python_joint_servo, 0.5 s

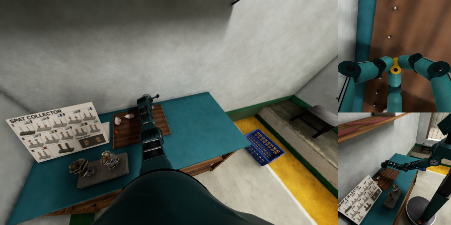R joints -11 47 45 -18 -37 -153, 745 105 61, 31 5 -95, -95 10 -30, 7, tips 0 -11 151, 12 7 152, -10 6 152. Torso joints 695. Base. Camera 107 -7 746, 64 -6 -77, -10 -100 0
arm.servo_j([-0.190, 0.821, 0.791, -0.317, -0.640, -2.674])
arm.gripper.move(0.007)
arm.move_thumb(0.000, -0.011, 0.151)
arm.move_index(0.012, 0.007, 0.152)
arm.move_middle(-0.010, 0.006, 0.152)
torso.move(0.695)
base.move(0.000, 0.000, 0.000)

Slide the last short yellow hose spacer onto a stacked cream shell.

arm.servo_j([-0.195, 0.803, 0.904, -0.281, -0.736, -2.720])
arm.gripper.move(0.000)
arm.move_thumb(0.000, 0.001, 0.144)
arm.move_index(-0.009, -0.005, 0.139)
arm.move_middle(0.008, -0.004, 0.140)
